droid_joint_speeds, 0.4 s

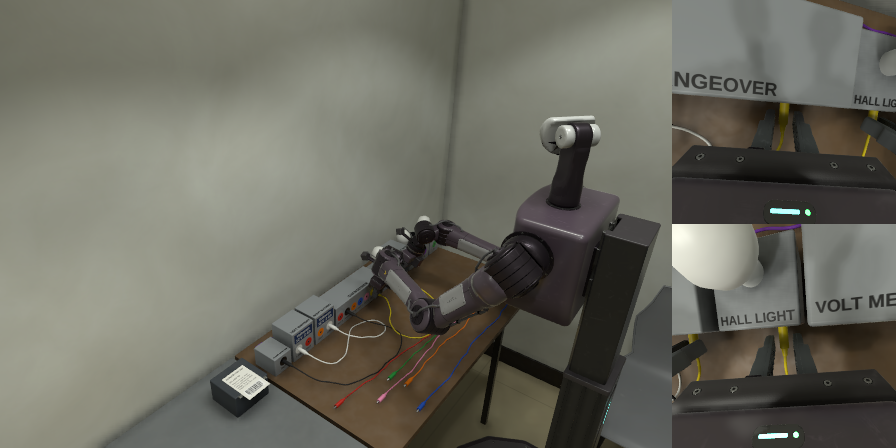R joints 22 3 4 76 -47 -73 45, 614 -177 50, 34 17 -92, 0 -98 -18, 22. L joints 37 1 -37 62 -42 -62 80, 614 -35 50, 35 -18 -92, 1 -98 20, 22. Torso joints 752. Base. Camera -244 1229 1132, 56 -68 -47, -77 -64 -1

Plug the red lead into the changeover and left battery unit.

[-0.11, -0.16, 0.23, 0.38, -0.19, -0.33, 0.12, 0.80, -0.22, 0.07, 0.28, 0.53, -0.37, -0.40, 0.33, 0.80, 0.001, 0.000, 0.000, 0.000]
